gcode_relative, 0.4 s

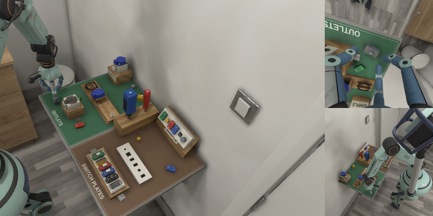R 271 363 857, 0 0 -100, 12 99 0, 47, tips 0 -60 147, 15 9 146, -15 9 147. Base. Camera 164 -578 1776, 42 53 -74, 86 -49 14

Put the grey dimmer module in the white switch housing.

G91 G1 X-0.2 Y0.6 Z-9.0 A0.0 B0.0 C0.0 S47.4
